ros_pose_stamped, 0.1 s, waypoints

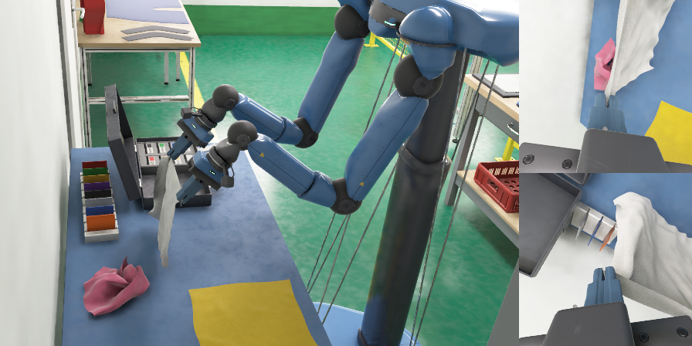R 617 -101 253, 64 1 -77, -52 75 -42, 2. L 618 126 254, 65 -1 -76, -76 0 -65, 2. Base. Camera 792 1448 1102, -23 -83 -50, -97 23 8
right_pose: {position: {x: 0.6170, y: -0.1008, z: 0.2529}, orientation: {x: -0.336, y: 0.877, z: -0.116, w: 0.322}}
right_gripper: {position: 0.0020}
left_pose: {position: {x: 0.6180, y: 0.1262, z: 0.2537}, orientation: {x: -0.662, y: 0.665, z: -0.247, w: 0.241}}
left_gripper: {position: 0.0021}
base: {forward: 0.0000, left: 0.0000, turn_left: 0.000}

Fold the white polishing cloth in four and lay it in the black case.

right_pose: {position: {x: 0.6014, y: -0.1036, z: 0.2439}, orientation: {x: -0.335, y: 0.880, z: -0.119, w: 0.315}}
right_gripper: {position: 0.0029}
left_pose: {position: {x: 0.6019, y: 0.1280, z: 0.2449}, orientation: {x: -0.667, y: 0.664, z: -0.241, w: 0.237}}
left_gripper: {position: 0.0032}
base: {forward: -0.0006, left: 0.0000, turn_left: 0.000}
